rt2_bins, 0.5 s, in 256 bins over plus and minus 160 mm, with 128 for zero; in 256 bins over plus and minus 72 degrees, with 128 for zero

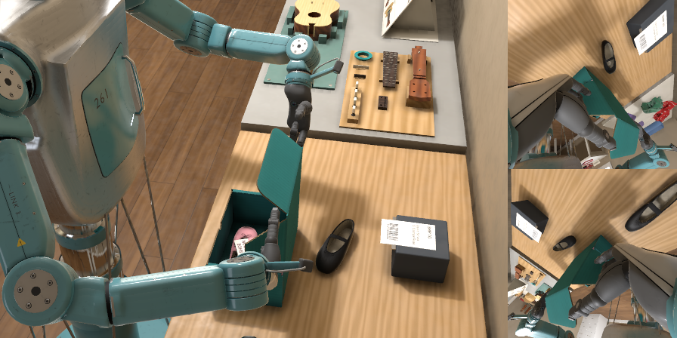R 462 -155 1009, 0 100 2, -3 2 -100, 72, tips 15 -13 123, 15 106 124, 7 43 74. L 461 157 1009, 1 -100 2, 2 2 100, 70, tips 16 12 123, 16 -103 124, 6 -44 74. Base. Camera 580 -946 1801, -15 77 -62, 98 19 0

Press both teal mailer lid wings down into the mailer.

0 123 139 128 123 138 124 63 128 128 128 128 128 128 128 128 128 123 116 128 133 138 131 68 128 128 128 128 128 128 128 128 128 128 128 128
